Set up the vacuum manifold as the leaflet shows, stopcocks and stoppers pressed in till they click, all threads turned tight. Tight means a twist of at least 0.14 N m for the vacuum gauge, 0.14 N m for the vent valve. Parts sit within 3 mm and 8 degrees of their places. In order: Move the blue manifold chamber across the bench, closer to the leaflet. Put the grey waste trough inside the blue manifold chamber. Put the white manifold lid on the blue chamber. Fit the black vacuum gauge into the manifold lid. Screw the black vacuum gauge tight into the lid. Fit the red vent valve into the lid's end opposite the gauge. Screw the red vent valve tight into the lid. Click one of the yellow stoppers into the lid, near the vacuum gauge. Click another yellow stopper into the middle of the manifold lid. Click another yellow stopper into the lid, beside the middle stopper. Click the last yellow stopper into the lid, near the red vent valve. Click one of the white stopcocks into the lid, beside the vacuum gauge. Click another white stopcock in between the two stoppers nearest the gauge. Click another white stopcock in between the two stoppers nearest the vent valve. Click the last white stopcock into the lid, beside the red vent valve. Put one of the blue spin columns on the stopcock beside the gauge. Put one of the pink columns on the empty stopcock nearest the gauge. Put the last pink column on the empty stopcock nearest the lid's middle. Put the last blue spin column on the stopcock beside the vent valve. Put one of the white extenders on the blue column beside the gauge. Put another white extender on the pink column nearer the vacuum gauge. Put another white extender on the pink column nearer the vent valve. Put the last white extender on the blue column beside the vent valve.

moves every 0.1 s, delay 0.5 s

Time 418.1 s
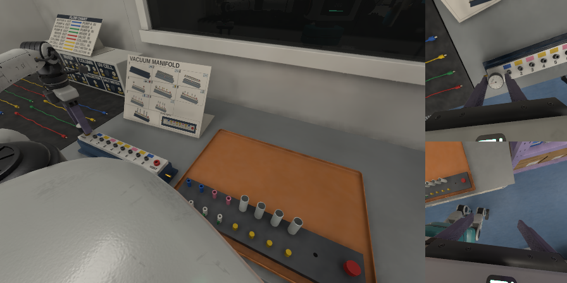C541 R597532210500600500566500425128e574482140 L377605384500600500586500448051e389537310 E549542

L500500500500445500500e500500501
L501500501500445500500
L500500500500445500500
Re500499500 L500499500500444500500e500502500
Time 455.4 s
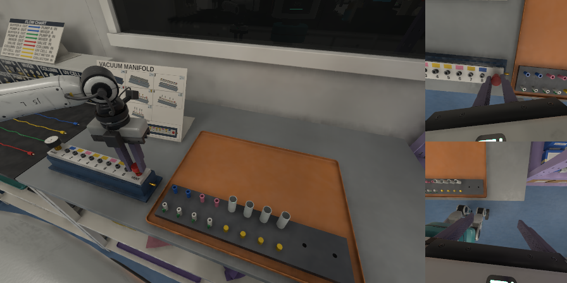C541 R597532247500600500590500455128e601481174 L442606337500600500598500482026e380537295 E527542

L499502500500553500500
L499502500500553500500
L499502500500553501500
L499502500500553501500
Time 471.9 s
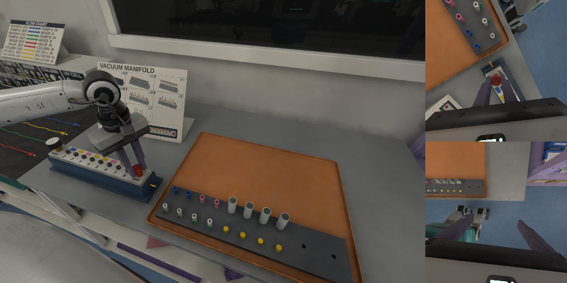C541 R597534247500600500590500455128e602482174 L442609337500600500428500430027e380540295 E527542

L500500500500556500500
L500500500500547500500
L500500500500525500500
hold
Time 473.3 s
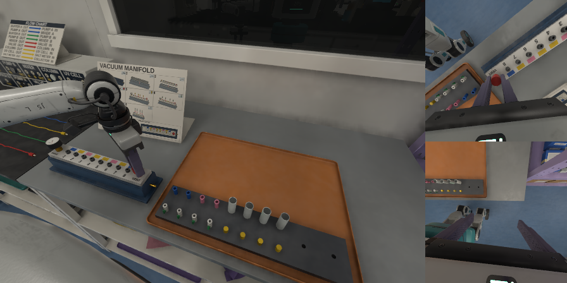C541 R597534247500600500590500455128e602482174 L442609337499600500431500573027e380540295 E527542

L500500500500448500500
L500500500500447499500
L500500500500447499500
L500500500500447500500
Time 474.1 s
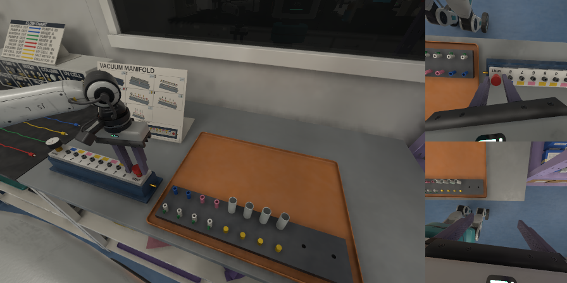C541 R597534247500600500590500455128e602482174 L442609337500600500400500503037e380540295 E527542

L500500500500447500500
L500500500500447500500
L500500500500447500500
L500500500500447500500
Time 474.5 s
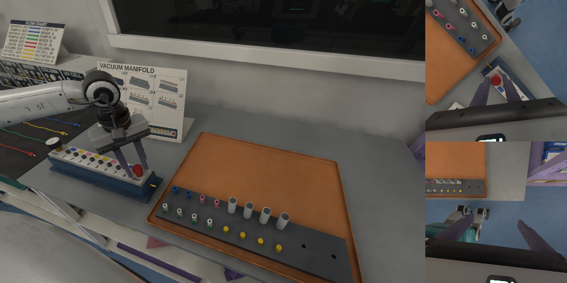C541 R597534247500600500590500455128e602482174 L442609337500600500428500431037e380540295 E527542

L500501500500447500500
L500500500501447500500
L501500500501447500500
L500500500500447499500
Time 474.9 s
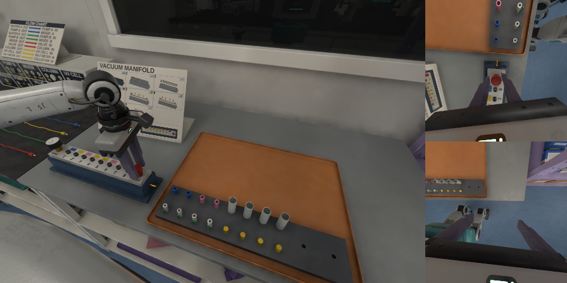C541 R597534247500600500590500455128e602482174 L442609337499600500499500400037e380541295 E527542

L500500500500448499500
L500500500500448500500
L500500500500447500500
L500500500500447500500
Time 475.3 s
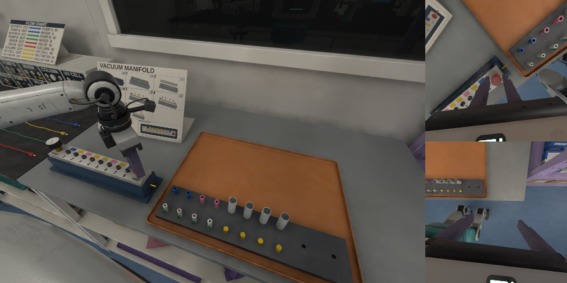C541 R597534247500600500590500455128e602482174 L442609337499600500571500429037e380541295 E527542

L500500500500447500500
L500500500500447500500
L500500500500447500500e500498502
L500500500500456500500
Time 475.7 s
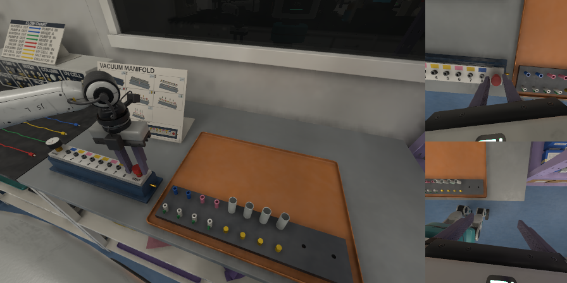C541 R597534247500600500590500455128e602482174 L442609337500600500600500501037e380541295 E527542

L500500500500476500500
hold
hold
L500500500500500500464
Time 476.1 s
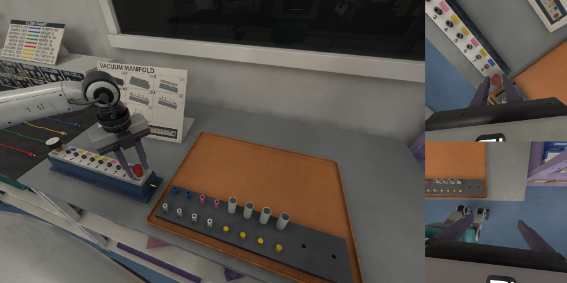C541 R597534247500600500590500455128e602482174 L442609337500600500569500572037e380541295 E527542

hold
hold
hold
hold
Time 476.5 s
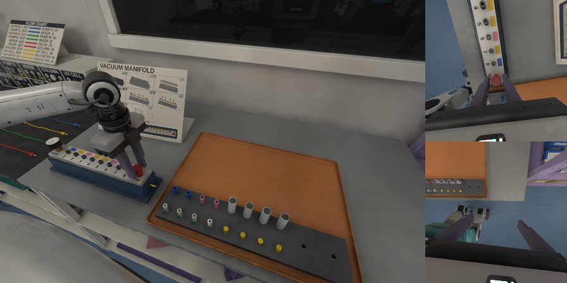C541 R597534247500600500590500455128e602482174 L442609337500600500534500594037e380540295 E527542

hold
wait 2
L500500500500509500500
L500500500500529500500
L500500500500546500500
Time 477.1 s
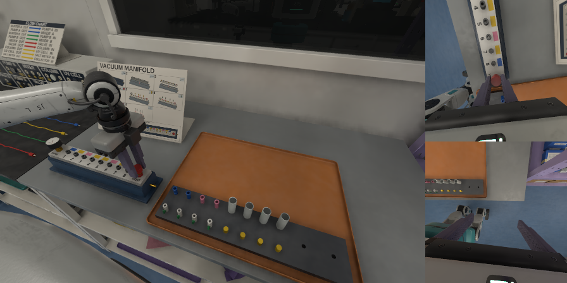C541 R597534247500600500590500455128e602482174 L442609337500600500534500594027e380540295 E527542

L500500500500553500500
L500500500500554500500
L500500500500554500500
L500500500500554500500
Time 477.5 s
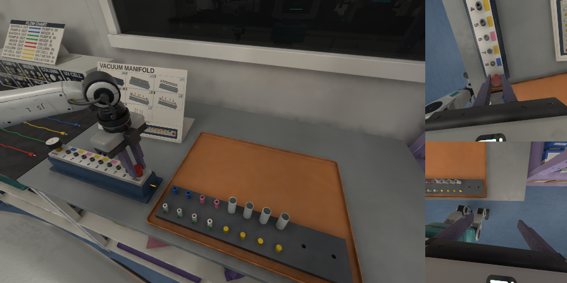C541 R597534247500600500590500455128e602482174 L442609337500600500544500590026e380540295 E527542

L500500500500554500500
L500500500500554500500
L500500500500554501500
L500500500500550501500
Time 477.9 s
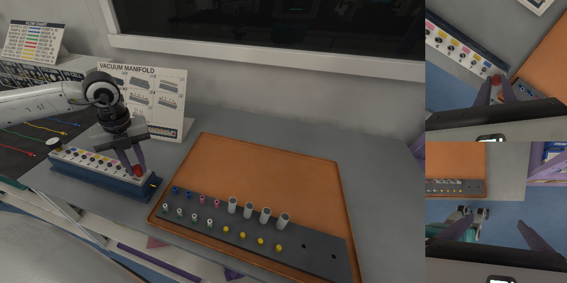C541 R597534247500600500590500455128e602482174 L442609337500600500595500532026e380540295 E527542

L500500500500542500500
L500500500500534500500
L500500500500526500500
L500500500500520500500
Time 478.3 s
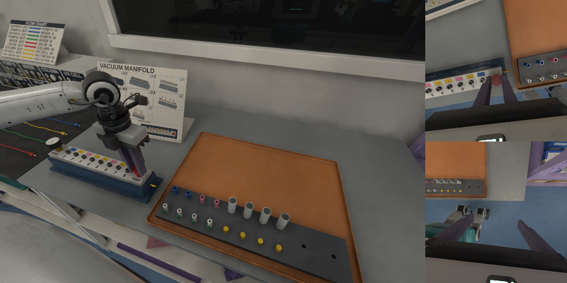C541 R597534247500600500590500455128e602482174 L442609337500600500588500453026e380541295 E527542

L500500500501515500500
L500500500501513500500
L500500500500514500500
L500500500500512501500
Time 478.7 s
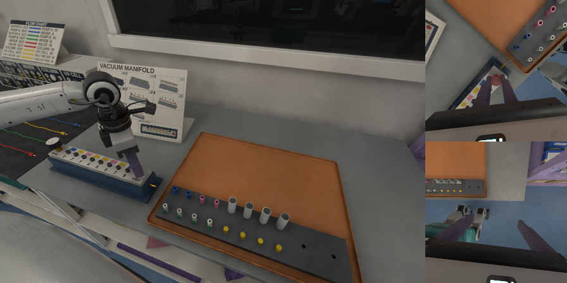C541 R597534247500600500590500455128e602482174 L442609337500600500548500412026e380541295 E527542

L500500500500507501500
hold
hold
L500500500500502500512
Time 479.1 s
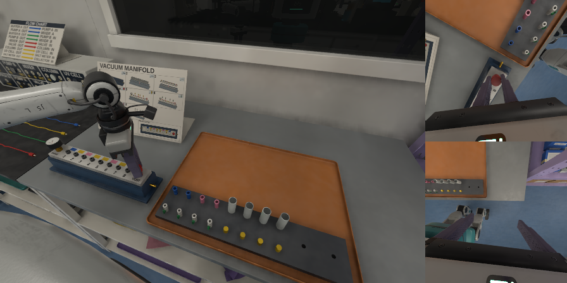C541 R597534247500600500590500455128e602482174 L442609337500600500529500404027e380541295 E527542

hold
hold
hold
hold
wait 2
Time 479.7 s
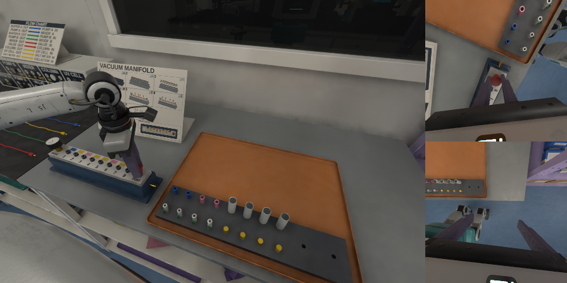C541 R597534247500600500590500455128e602482174 L442609337500600500522500402027e380541295 E527542

hold
L500489500
L501477499
L507467496
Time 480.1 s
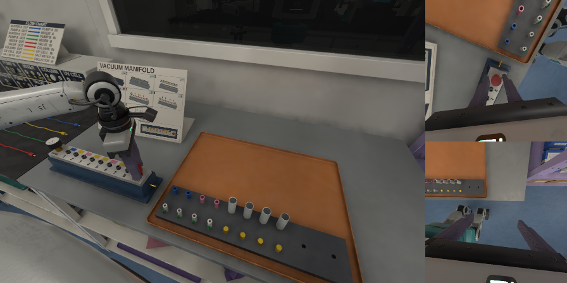C541 R597534247500600500590500455128e602482174 L442609337499600500520500402039e380541295 E527542

L514465493500499500500
L520478489500493500500
L525494486500486500486
L531503483499482500500
L535508481499482500500
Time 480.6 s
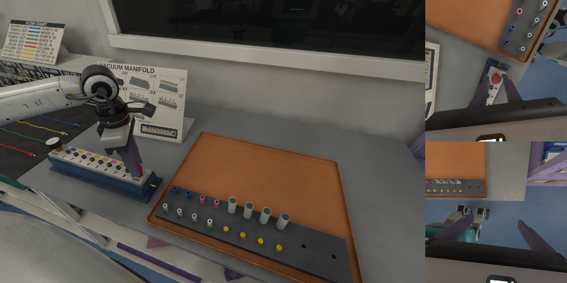C541 R597534247500600500590500455128e602482174 L442604337500600500520500402039e380540295 E527542

L538511479500482500500
L540512478500481500500
L541513477500481500500
L541513477500481499500e535511521
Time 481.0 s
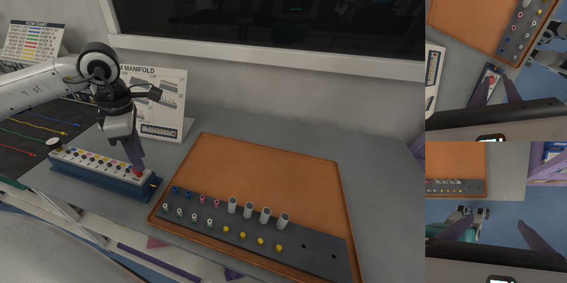C541 R597534247500600500590500455128e602482174 L450595333500600501531501405039e384543301 E527542

L541513477500482499500e534505520
L541512478500482499500e538500520
L541513477500481499500e541501518
L539513478500481499500e540499515
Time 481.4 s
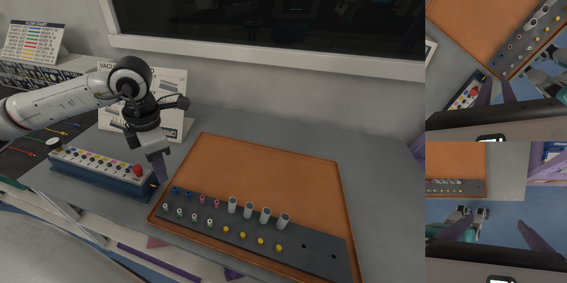C541 R597534247500600500590500455128e602482174 L466599324499600500556501417025e396550311 E527542

L535513480499481500500e539502511
L532514482500482499500
L529518484500486499500
L525520486500490499500
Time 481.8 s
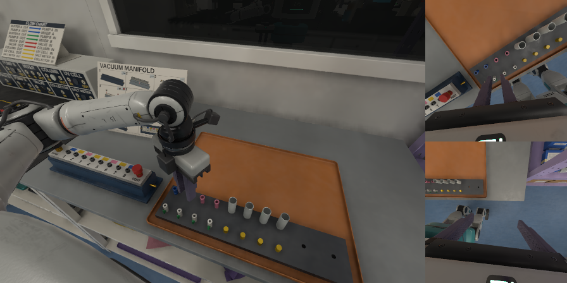C541 R597534247500600500590500455128e602482174 L484604314499600500576501435025e412554320 E527542

L517521490500494499500
L509519495
L503511499
hold
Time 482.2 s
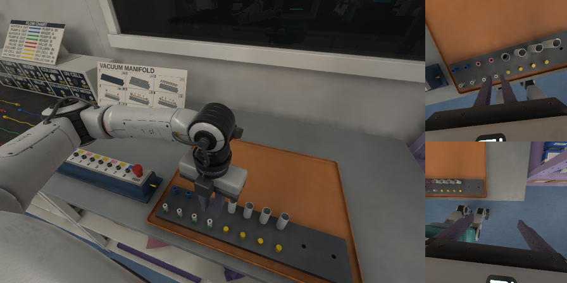C541 R597534247500600500590500455128e602482174 L500610306499600500591501459025e430555326 E527542

L500500500
hold
L500501500
L500507500
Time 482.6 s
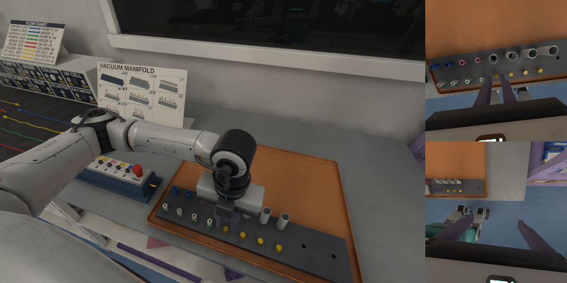C541 R597534247500600500590500455128e602482174 L508619301500600500595500468025e438561325 E527542

L500514500
L499515500
L499512500
L500507500
hold
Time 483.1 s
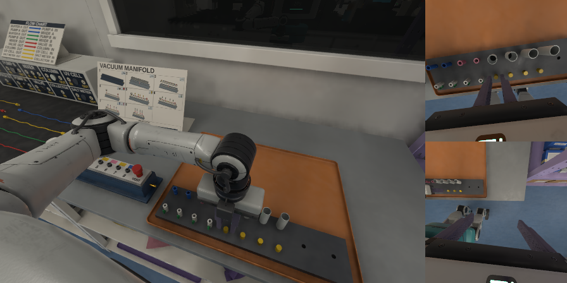C541 R597534247500600500590500455128e602482174 L508620301500600500595500468025e438562325 E527542

hold
L500500499500500500476
hold
hold
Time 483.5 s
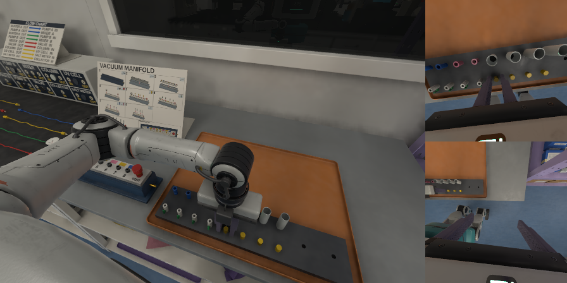C541 R597534247500600500590500455128e602482174 L508626301500600500595500468025e437564324 E527542

hold
hold
hold
hold
hold
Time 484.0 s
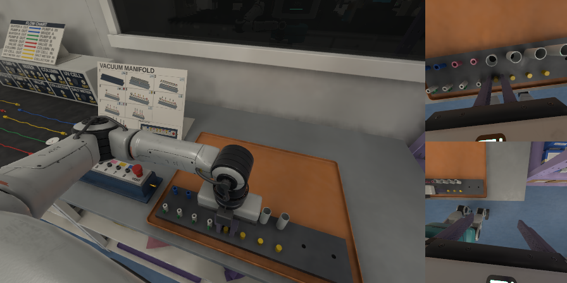C541 R597534247500600500590500455128e602482174 L508627301500600500595500468019e437565324 E527542

L500489500
L499477501
L495466502
L487460505
L472467510
L458479514
L451489517
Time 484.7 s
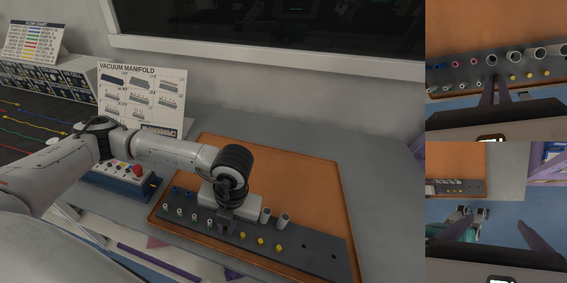C541 R597534247500600500590500455128e602482174 L508625301500600500595500468012e437564324 E527542

L449493517
L449495517
L449496517
L450496518
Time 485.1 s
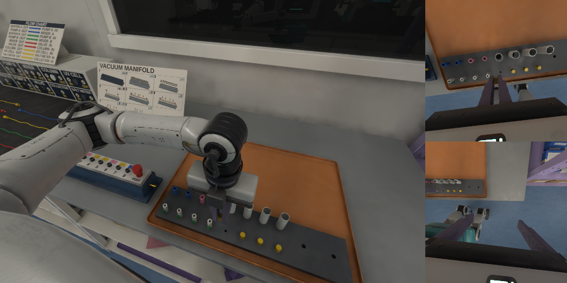C541 R597534247500600500590500455128e601482174 L502610303501600501595500468012e431556326 E527542

L450496518
L449495517
L449495517
L449496518
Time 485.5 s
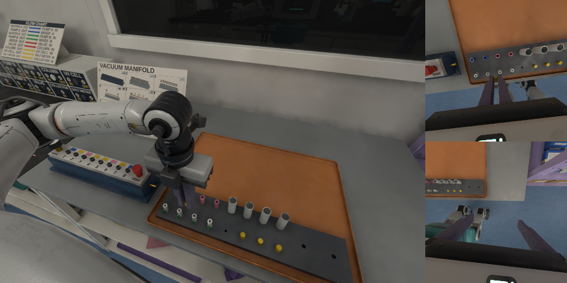C541 R597534247500600500590500455128e602482174 L480606310501600500595499468012e406551318 E527542

L450496519
L450495517
L449495517500500501500e485487467
L449495518e489490471
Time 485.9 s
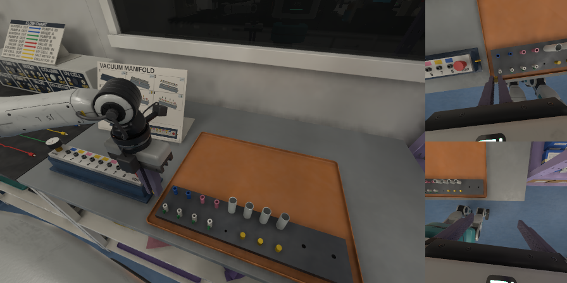C541 R597534247500600500590500455128e602482174 L458604318500600500595500468012e385542301 E527542

L450496519
L451496521
L452495524
L454495527
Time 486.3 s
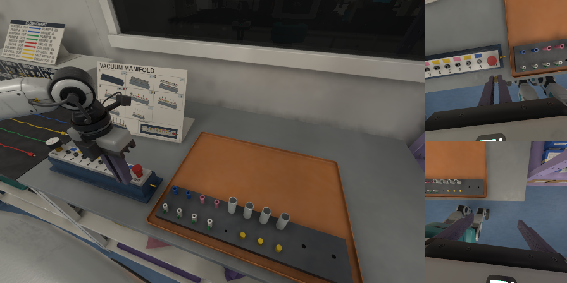C541 R597534247500600500590500455128e602482174 L436602325501600500595499468012e373533283 E527542

L456496530
L458497533
L459499534
L462505533
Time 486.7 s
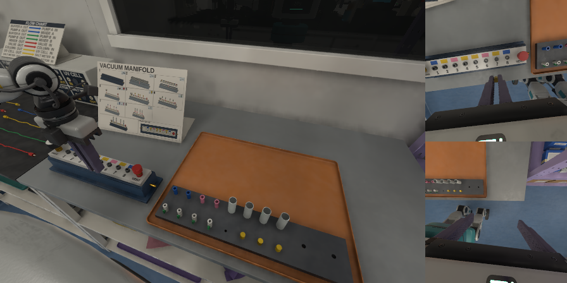C541 R597534247500600500590500455128e602482174 L414600333500600500595499468012e370529273 E527542

L467512529
L480518518
L492519508
L499512503
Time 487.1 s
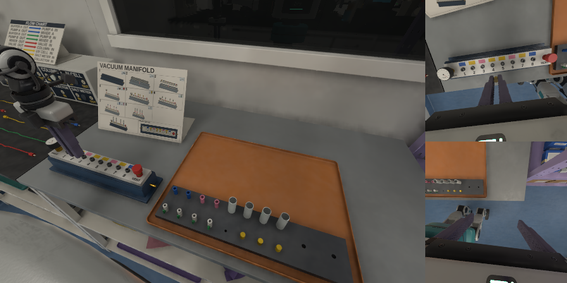C541 R597534247500600500590500455128e602482174 L394598346501600499595499468012e370529275 E527542

L500504501
hold
hold
L501504500
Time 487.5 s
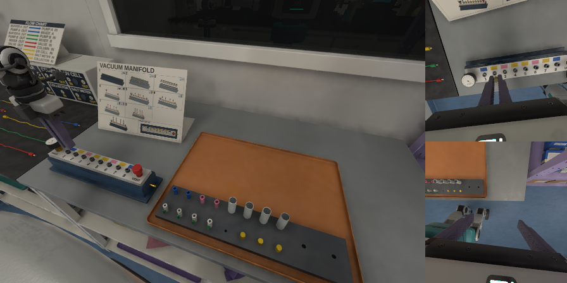C542 R597534247500600500590500455128e602482174 L380602357501600499595499468012e373532282 E527542

L501507500
L501508500
L501507500
L500504500
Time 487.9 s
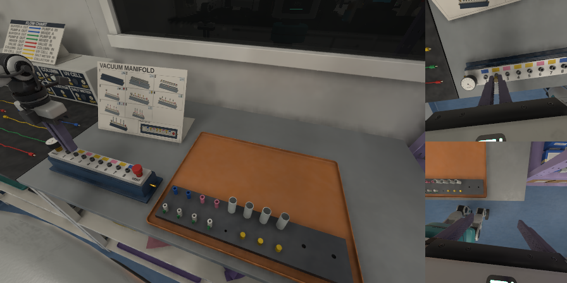C541 R597534247500600500590500455128e602482174 L380605358500600500595500468012e373533283 E527542

hold
hold
hold
L500503500
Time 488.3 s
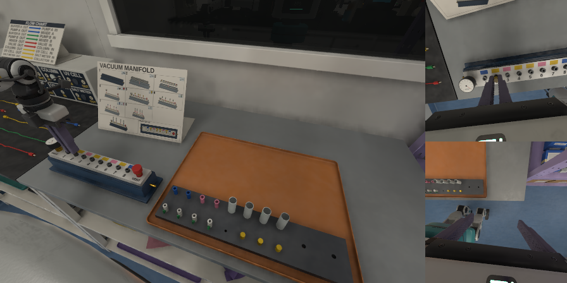C541 R597534247500600500590500455128e602482174 L380608358500600500595500468012e373533283 E527542

L500505500
L500507500
L500508500
L500510500
L500513500
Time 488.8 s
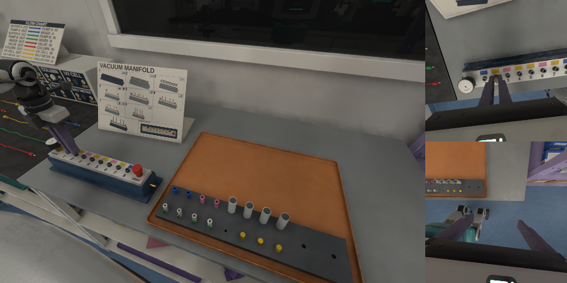C541 R597534247500600500590500455128e602482174 L380609358500600500595500468012e373533283 E527542

hold
hold
L500506500499500500500
L500501500499500500510
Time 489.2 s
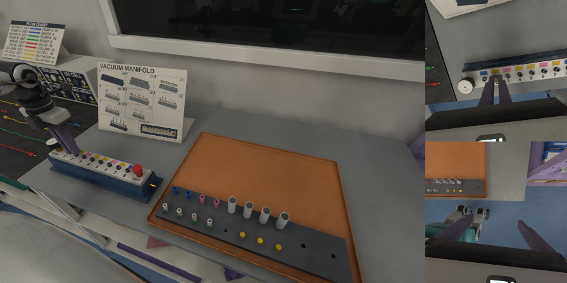C541 R597534248500600500590500455128e601482174 L380610358500600501595500468012e373533284 E527542

L500500500499500500509
L500500500500500500500
hold
hold
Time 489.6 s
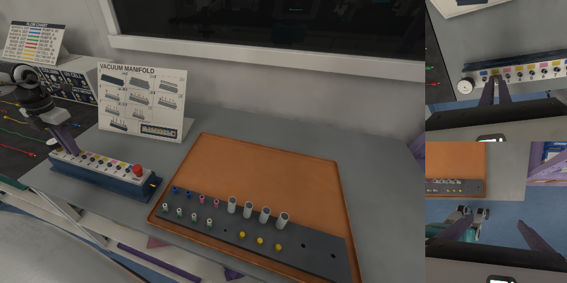C541 R597534248500600500590500455128e601482174 L380610358500600501595500469012e373533284 E527542

hold
hold
hold
L500489500
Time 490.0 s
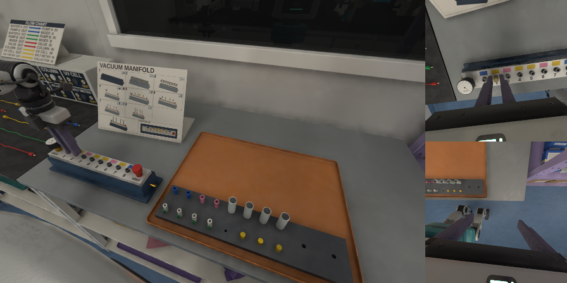C541 R597534247500600500590500455128e602482174 L380610358500600500595500469021e373533284 E527542

L502477498
L512472490
L525474481500500500504e494495486
L535484473e493496482
L541496467
L544504465
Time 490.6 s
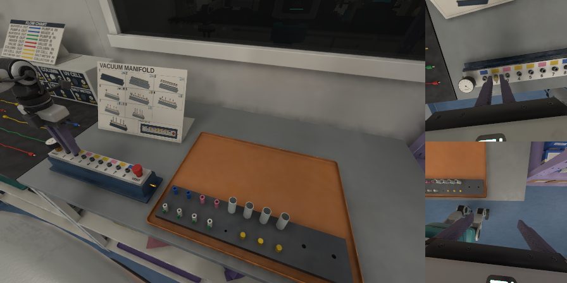C542 R597534247500600500590500455128e602482174 L380607357500600500595500469021e373533283 E527542

L545507466
L546507469
L548507472
L551507475
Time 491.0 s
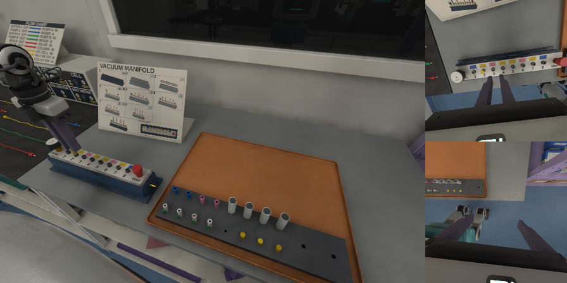C541 R597534247500600500590500455128e602482174 L392598349499600501595501469021e371531277 E527542

L552507478
L552507480
L552507481
L553506482
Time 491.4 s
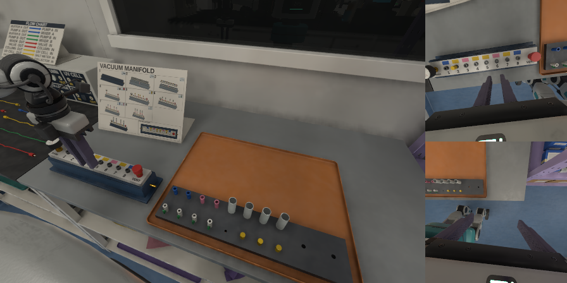C541 R597534247500600500590500455128e602482174 L411600335499600501595501469025e370528272 E527542

L553506482
L553506482
L552506482e534522542
L552506482e540521541
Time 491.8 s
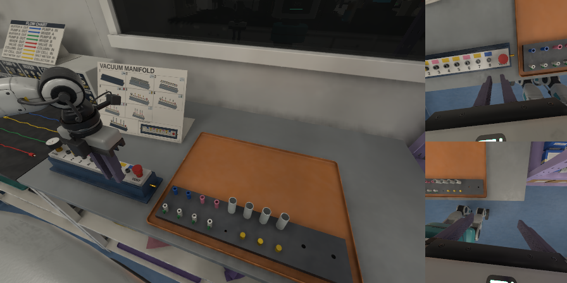C541 R597534247500600500590500455128e602482174 L434603326499600500595501469025e372532281 E527542

L552506482e547520539
L552507482
L552506482500501499500
L553506482
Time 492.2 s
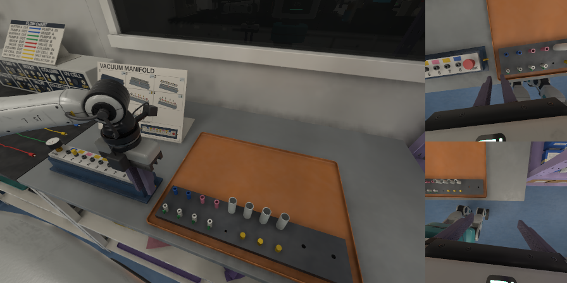C541 R597534247500600500590500455128e602482174 L457606318499600500595501469025e382542298 E527542

L552506482
L552506482
L551508482e558502510
L549512483e554496506
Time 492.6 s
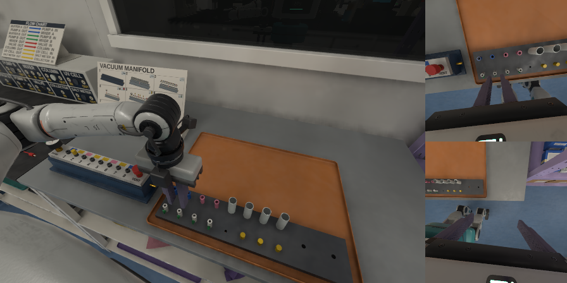C541 R597534247500600500590500455128e602482174 L480609311499600500595501469025e403551316 E527542

L544515485e545501501
L530517490
L515518495
L506511498
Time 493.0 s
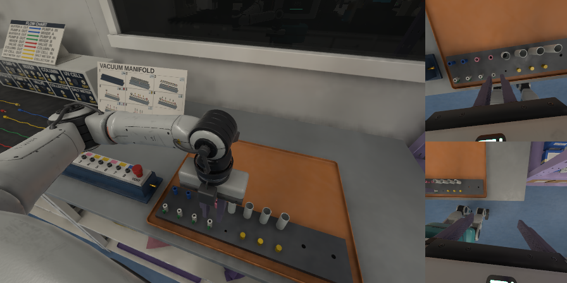C541 R597534247500600500590500455128e602482174 L502611303499600500595501468025e429558325 E527542

hold
L500500500
hold
L500502500
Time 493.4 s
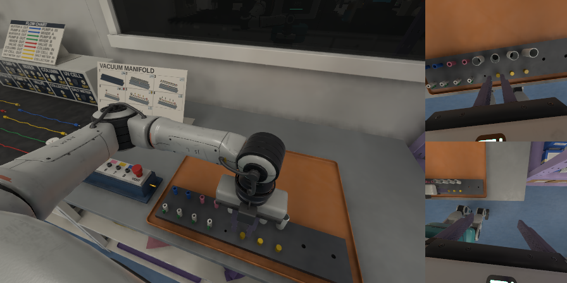C541 R597534247500600500590500455128e601482174 L518618298499600500595501468025e449558326 E527542

L500508500
L500514500
L500515501
L499512501
L499507500
